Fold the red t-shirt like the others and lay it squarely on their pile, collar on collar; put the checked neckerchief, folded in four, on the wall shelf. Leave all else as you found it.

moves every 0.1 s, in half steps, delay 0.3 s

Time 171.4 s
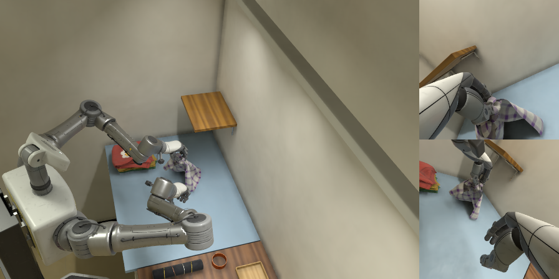C543 R494868537500600500562500579031t515527634i524574635m507574635r488575631e515786441 L496861597527595517421532448000t519451631i524435635m507435635r489441632e384814619

L485424463507506490500t502477488e503466501
L485430467506506489500t502477488e499476503
L487432471506506484500t502477488e497480503
L486438473508504483500t502477488e496484502
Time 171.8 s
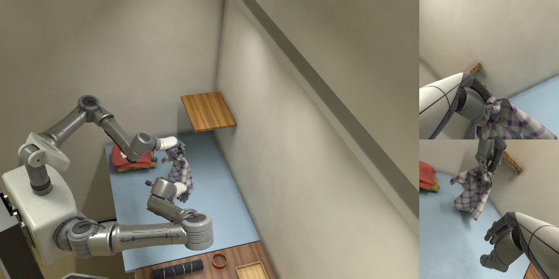C543 R494868537500600500562500579031t515527634i524574635m507574635r488575631e515786441 L493843587536591521421541455000t518451631i524435635m506435635r489441632e383805619

L487440475510504483500t502477488e498486501
L489444476508504483500t502477488
L491440480508504483500t502477488
L489448481507502486500t502477488
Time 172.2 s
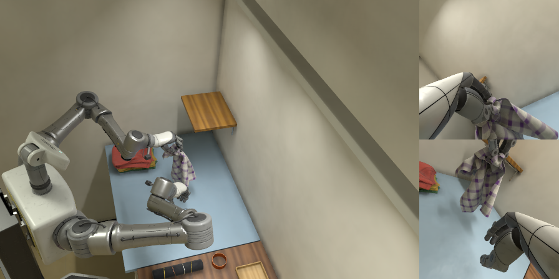C543 R494869537500600500562500579031t515527634i524574635m507574635r488575631e515786441 L491830581547585524425553461000t519451631i524435635m506435635r489441632e382802620

L491450484507502486500t502477488
L492452486508504488500t502477488e496486502
L491456489508504488500t502477488e496484500
L491460491506502489500t502477488e496488502
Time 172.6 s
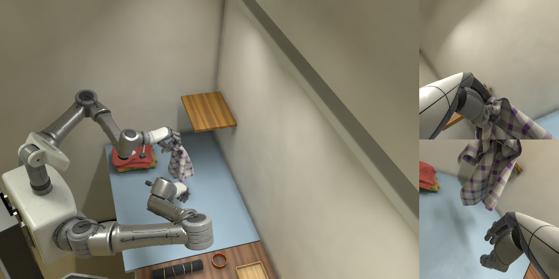C543 R494868537500600500562500579031t515527634i524574635m507574635r488575631e515786441 L490817578557577527431563465000t519451631i524435635m506435635r489441632e382799620

L492466493504502489500t502477488e496496502
L496478495t502477488e496494502
L497492497t502477488
Lt502477488
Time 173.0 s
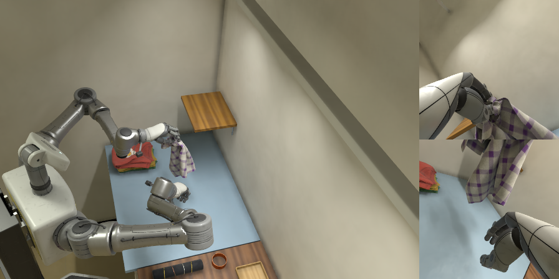C543 R494868537500600500562500579031t515527634i524574635m507574635r488575631e515786441 L489810576563572529435569469000t519451631i524435635m506435635r489441632e381797620

Lt502477488
Lt502477488
Lt502477488
Lt502477488
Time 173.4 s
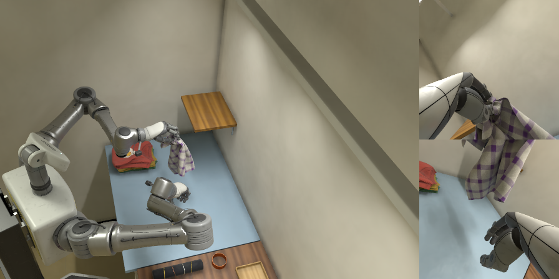C543 R494868537500600500562500579031t515527634i524574635m507574635r488575631e515786441 L489808576564571530436571470000t519451631i524435635m506435635r489441632e381795620

Lt502477488
Lt502477488
Lt502477488
Lt502477488
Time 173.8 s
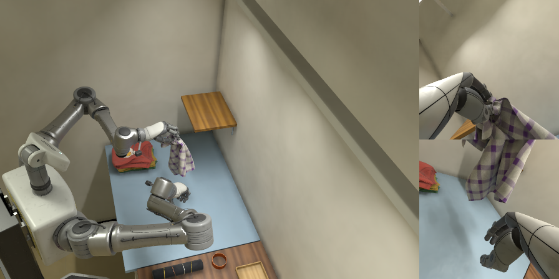C543 R494868537500600500562500579031t515527634i524574635m507574635r488575631e515786441 L489808576564571530436571470000t519451631i524435635m506435635r489441632e381795620

Lt502477488
Lt502477488
Lt502477488
Lt502477488
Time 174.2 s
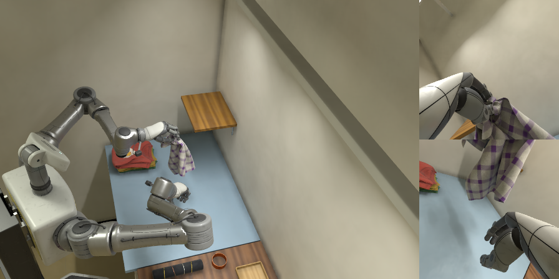C543 R494868537500600500562500579031t515527634i524574635m507574635r488575631e515786441 L489808576564571530436571470000t519451631i524435635m506435635r489441632e381795620

Lt502477488
Lt502477488
Lt502477488
Lt502477488
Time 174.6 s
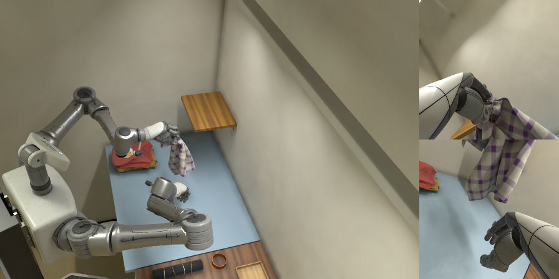C543 R494868537500600500562500579031t515527634i524574635m507574635r488575631e515786441 L489808576564571530436571470000t519451631i524435635m506435635r489441632e381795620

Lt502477488
R500498496 L495502498t502477488
R506498484 L487510495499504503500t502477488
R512498473 L479518492500508504500t502477488
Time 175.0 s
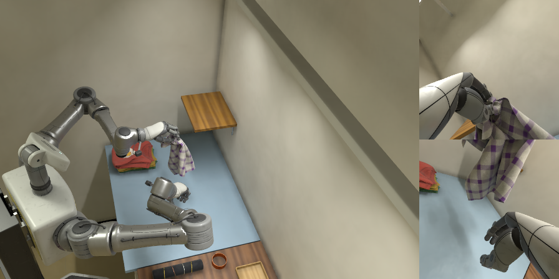C543 R494868537500600500562500579031t515527634i524574635m507574635r488575631e515786441 L489808576564571530436571470000t519451631i524435635m506435635r489441632e381795620

R515496465 L474520490501510506500t502477488
R518496461500498500500i500501500m500501500 L474524490499512507500t502477488
R520498461 L475528489497512508500t502477488
R521498460 L477528488497512508500t502477488
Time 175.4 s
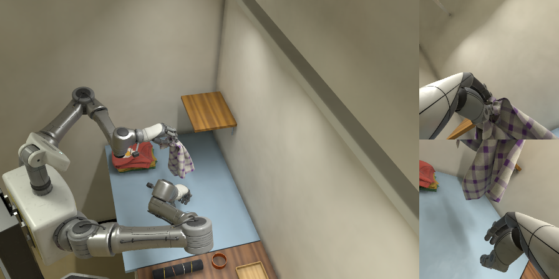C543 R496868533500600500562500579031t515527634i524574635m507574635r488575631e515786437 L486811574564572527433569472000t519451631i524435635m506435635r489441632e379797621

R522498457e491490456 L478530490499514507500t502477488
R522498455500498500500t500499500r500501500 L480532489499514507500t502477488
R523496454 L480534489498514510500t502477488
R523496454 L484538488498516510500t502477488
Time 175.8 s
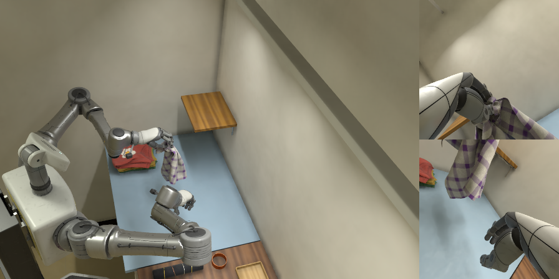C543 R501868525500600500561500579032t515527634i524575635m507575635r488575631e514786427 L481817572562576520427565478000t519451631i524435635m506436635r489441632e373799623

R523498454 L486538489498516510500t502477488e476504506
R523498454 L489540490496516511500t502477488
R523496454500498500500 L493538490496518511500t502477488
R521496458 L496540491498518510500t502477488
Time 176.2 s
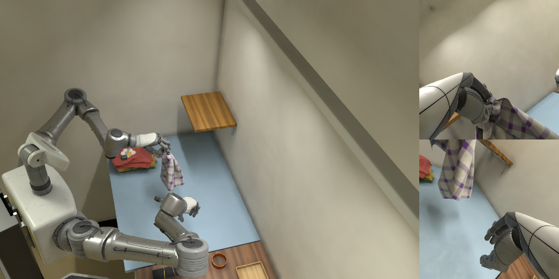C543 R507867514500600500560500580033t515526634i524575635m507575635r488576631e511784412 L477827569558581512420559486000t519451631i524435635m506436635r489441632e367802624

R520496461500498500500 L496540491498518510500t502477488
R519498463t500499500i500501500m500501500r500501500 L500544491498516510500t502477488
R518498466 L507544490500514509500t502477488
R515498469498498501500 L516544491499512507500t502477488
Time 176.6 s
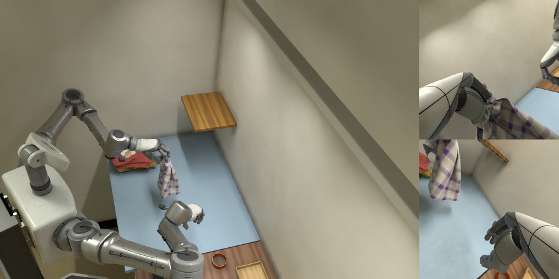C543 R511867506500600501559500580033t515526634i524575635m507575635r488576631e508783404 L477835567553585504415553495000t518451631i524435635m506436635r489441632e364803625

R511498475 L525544493501510506500t502477488e526516495
R507498482500498500500e492492493 L534546493501510506500t502477488m500510496e534516493
R505498487 L542546496500510504500t502477488e537520490
R503494492 L547544497500510504500t502477488
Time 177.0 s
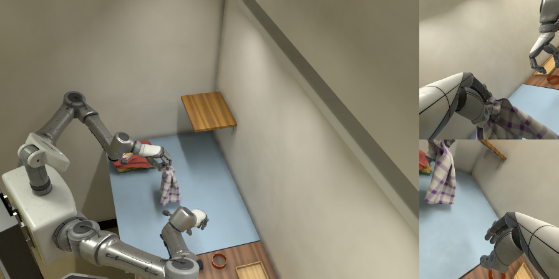C543 R516867498500600500558500581034t514525634i524576635m507576635r488577631e503782395 L480846565547588498412547504000t518451631i524435635m506436635r489441632e367808624

L551548497501510506500t502477488r500501500
L554544498501510506500t502476488i498520492
L556544497500510504500t502476488
L556544497502510504500t502476488
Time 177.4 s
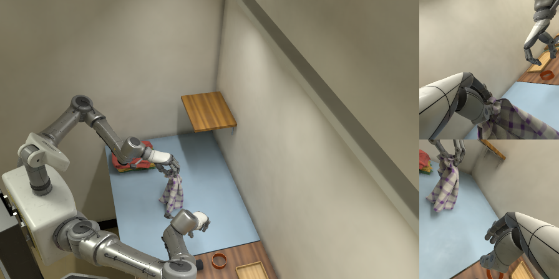C543 R517867497500600500558500582034t514525634i524576635m507576635r488577631e502781393 L489855564543590496410543510000t518451631i524435635m507436635r489441632e373810623

L552542499502510504500t502476488m499511495
L549540498500510504500t502476488
L547542497500506504500t502476487
L544542496502504505500t502476487m500511495
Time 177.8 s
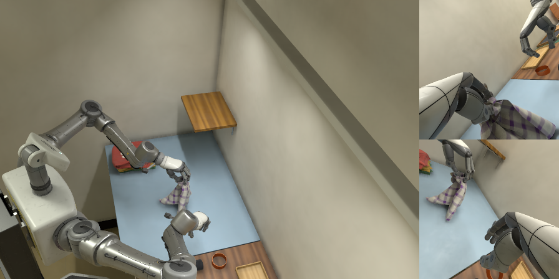C543 R517867496500600500558500582034t514525634i524576635m507576635r488577631e502781393 L501866563539592493410539517000t518452632i526436635m507435636r489441632e384814619

L542540496502502505500t502476487
L542536496502500504500t502476488
L540536495502500504500t502476488
L538536496502502504500t502476488
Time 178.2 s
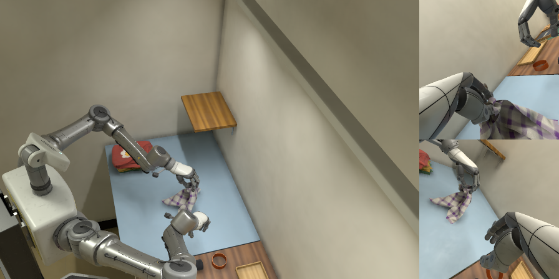C543 R517867496500600500558500582034t514525634i524576635m507576635r488577631e502781393 L512875562534594492409535522000t518452631i527436635m506436636r489442632e394816613

L538534496502500504500t502476487
L536534497502500504500t502476487
L535532495502500504500t502476487
L533528496502500504500t502476487
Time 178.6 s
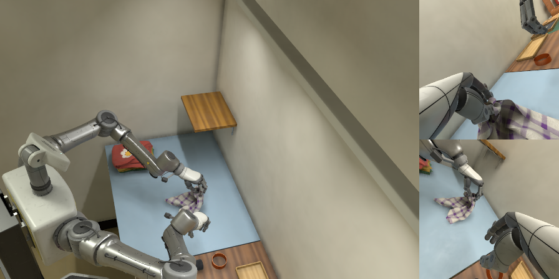C543 R517867496500600500558500582034t514525634i524576635m507576635r488577631e502781393 L521884562530595492408531523000t518452632i527436635m506436636r489442632e404818607

L531526495502502504500t502476488
L529526496502502504500t502476488
L527524497502500504500t502476487
L525522497t502476487
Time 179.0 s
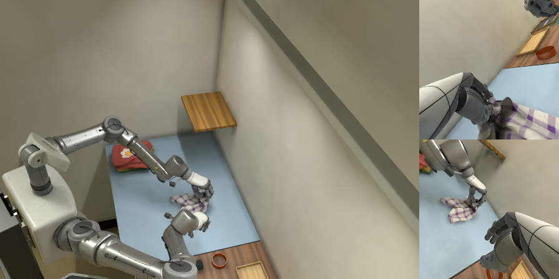C543 R517867496500600500558500582034t514525634i524576635m507576635r488577631e502781393 L529891561527596492407528524000t518452631i527436635m506436636r489442632e412819599

L523520498503500501500t502476487
L517514499503500501500t502476487
L508504499t502476488
Lt502476488
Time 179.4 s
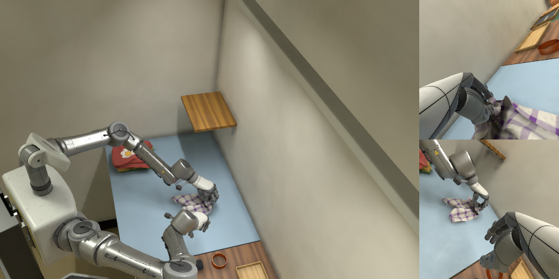C543 R517867496500600500558500582034t514525634i524576635m507576635r488577631e502781393 L535897560524597493406525525000t518452631i527436635m506436636r489442632e420819591

R496498502 Lt502476488
Lt502476487
Lt502475487
Lt502475487
